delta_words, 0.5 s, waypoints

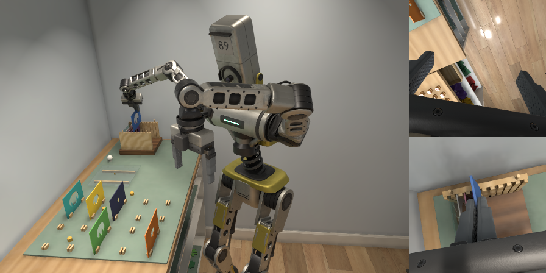R -422 617 1791, 6 83 56, 99 0 -12, 2. L -47 429 737, 0 100 0, 72 0 -70, 110. Base. Camera 860, -2 41 91, 100 4 0

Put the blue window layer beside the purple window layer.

R down 51 away 3 tipnear 4 close 2 B500500500
